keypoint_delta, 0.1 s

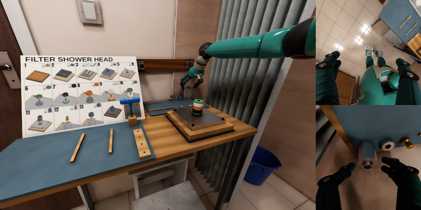R 197 158 703, -13 83 54, -98 -3 -19, 61, tips 0 -40 146, 12 39 147, -12 38 147. L -298 -138 -91, 5 100 6, 59 -7 81, 126, tips 0 75 145, 12 -74 147, -12 -74 147. Base. Head -52 22. Camera 251, 0 37 93, 100 0 0

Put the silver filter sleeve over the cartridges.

R499504508507496505497495508t500500500i500500500m500500500 L500500500 B500500500
